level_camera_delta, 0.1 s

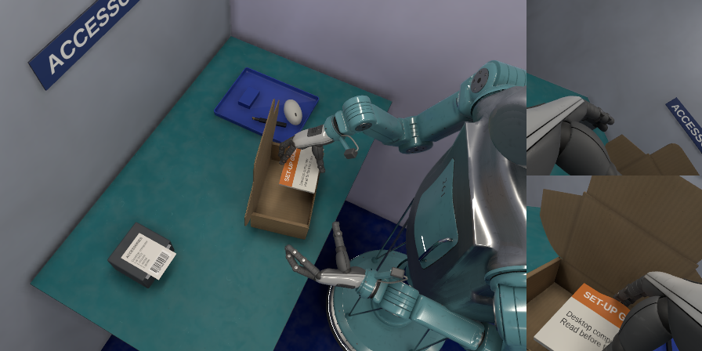R 138 971 585, -5 98 -19, -97 0 25, 95, tips 15 -8 124, 21 102 126, 4 102 126. L 140 878 337, -45 -15 88, 89 -12 44, 96, tips 15 12 123, 21 -106 124, 4 -106 125. Base. Camera 1902, 3 87 49, 100 -3 0

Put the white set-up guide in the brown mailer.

R487500470499498501498t500501500i500499500m500500500 L500500500
